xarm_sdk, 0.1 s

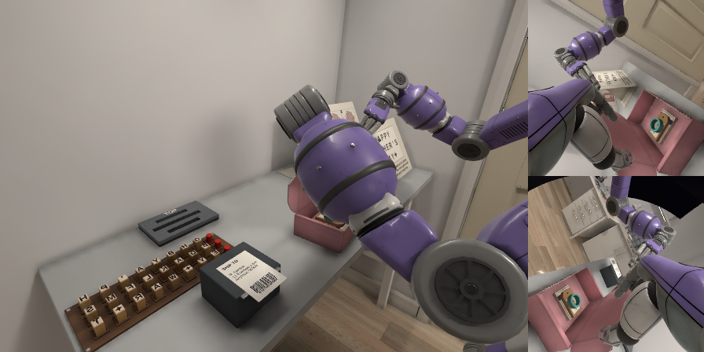R 508 -130 220, 36 34 -87, -34 91 22, 32, tips 15 15 124, 15 79 126, 6 43 74, -10 40 66. L 498 140 215, 38 -31 -87, 26 94 -22, 32, tips 15 -15 124, 15 -79 125, 6 -44 74, -10 -40 66. Base. Camera 252 673 449, 56 -73 -39, -79 -61 1
right.set_servo_cartesian([507.8, -129.8, 220.1, 165.8, 26.5, -166.1])
right.set_gripper_position(280)
right.move_thumb(14.8, 14.7, 124.4)
right.move_index(14.8, 79.1, 125.8)
right.move_middle(6.0, 43.4, 74.4)
right.move_ring(-9.9, 39.8, 66.3)
left.set_servo_cartesian([498.1, 140.5, 214.7, -166.0, 25.8, 170.5])
left.set_gripper_position(280)
left.move_thumb(15.1, -14.7, 124.3)
left.move_index(15.3, -79.1, 125.2)
left.move_middle(6.3, -43.5, 74.4)
left.move_ring(-9.8, -39.9, 66.4)
base.move(0.0, 0.0, 0.0)

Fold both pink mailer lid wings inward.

right.set_servo_cartesian([522.1, -121.0, 226.5, 163.7, 29.8, -160.5])
right.set_gripper_position(281)
right.move_thumb(14.9, 14.5, 124.4)
right.move_middle(6.0, 43.4, 74.3)
right.move_ring(-9.9, 39.8, 66.2)
left.set_servo_cartesian([514.5, 132.0, 225.3, -163.6, 29.5, 165.1])
left.set_gripper_position(281)
left.move_thumb(15.4, -15.3, 124.4)
left.move_index(15.3, -79.3, 125.2)
left.move_ring(-9.8, -39.9, 66.7)
base.move(-0.1, 0.1, 0.0)
